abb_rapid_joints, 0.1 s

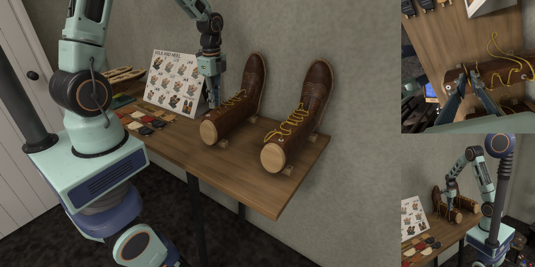R joints -3 23 -11 114 6 43 -101, 467 -44 159, 1 0 -100, 100 0 1, 16. Torso joints 438. Base. Camera -147 -558 534, 60 59 -54, 66 -75 -8
MoveAbsJ [-3.3,23.5,-10.8,113.7,6.3,42.9,-101.4], vmax, fine, tool0;
g_MoveTo 15.9;
Set_torso [438.2];
Set_base [0.0,0.0,0.0];

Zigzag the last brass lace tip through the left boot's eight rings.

MoveAbsJ [-3.2,23.5,-10.8,113.9,6.3,42.7,-101.4], vmax, fine, tool0;
g_MoveTo 0.0;
Set_base [-0.1,0.0,0.0];
